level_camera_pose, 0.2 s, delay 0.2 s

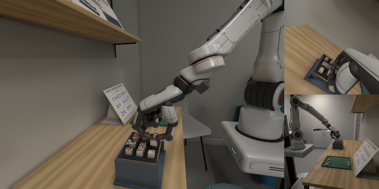R 29 259 416, -5 100 -1, -97 -4 25, 4, tips 24 48 155, 25 83 157, 9 64 89, -15 60 80, -31 59 72. Base. Camera 379, -1 24 97, 100 3 0
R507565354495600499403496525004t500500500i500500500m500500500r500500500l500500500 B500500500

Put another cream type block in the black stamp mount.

R507566354499600493404501528000t501508497i502492495l501500500
